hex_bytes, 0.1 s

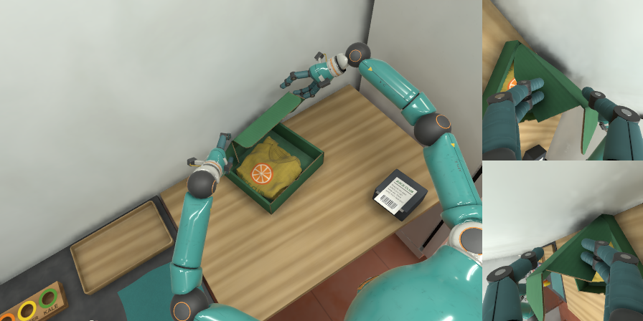R 33 916 863, -85 53 3, 53 83 15, 58, tips 0 -38 146, 12 37 147, -12 37 147. L -177 920 652, 17 54 82, 18 -84 51, 59, tips 0 39 145, 12 -37 147, -12 -37 147. Base. Camera 1189, -12 83 54, 99 15 0

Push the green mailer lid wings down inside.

7EA8027FF8008008008BB8008008008008008008008008007F0801800800800800898800800800800800800800800800800800800
